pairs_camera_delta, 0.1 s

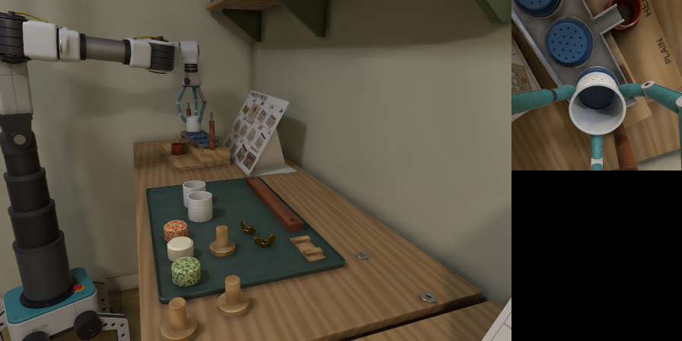R -278 -229 1551, -1 95 31, -83 -18 52, 59, tips 0 -35 199, 32 18 199, -31 18 199. Base. Camera 426, 1 -95 -32

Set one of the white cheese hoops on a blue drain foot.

position x=+0 y=+1 z=+1 rotation rx=+0.4 ry=-0.1 rz=+0.3 grip=-15 thumb thumb_x=+0 thumb_y=+13 thumb_z=-3 index index_x=-19 index_y=-11 index_z=-4 middle middle_x=+19 middle_y=-11 middle_z=-5 | base forward=+0 left=+0 turn_left=+0.0
